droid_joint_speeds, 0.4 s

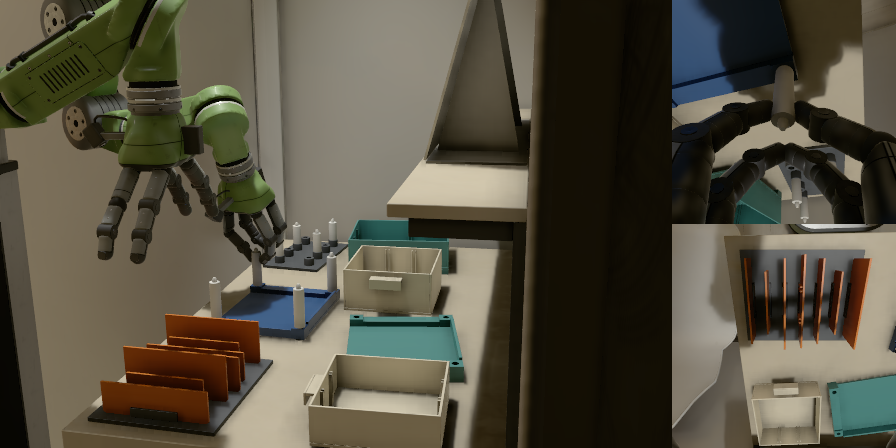R joints 8 -37 70 82 116 153 18, 392 -240 204, 0 0 -100, 0 100 0, 126, tips 18 -101 127, 18 102 129, -18 102 129, -18 -102 129. L joints -24 -17 13 105 114 127 134, 369 164 75, 12 32 -94, -94 35 0, 9, tips 18 11 145, 18 -13 145, -18 -4 145, -18 6 146. Torso joints 811. Base. Camera 795 -1053 447, -23 94 -25, 97 23 -2

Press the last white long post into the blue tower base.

[0.00, 0.01, -0.01, 0.00, 0.00, 0.00, 0.01, 0.00, 0.000, 0.000, 0.000, 0.000, 0.000, 0.000, 0.000, 0.000, 0.000, 0.000, 0.000, 0.000, 0.00, -0.01, 0.03, 0.02, -0.04, 0.07, -0.06, 1.00, 0.000, 0.000, 0.000, 0.000, 0.000, 0.000, 0.000, 0.000, 0.000, 0.000, 0.000, 0.000, 0.001, 0.000, 0.000, 0.000]
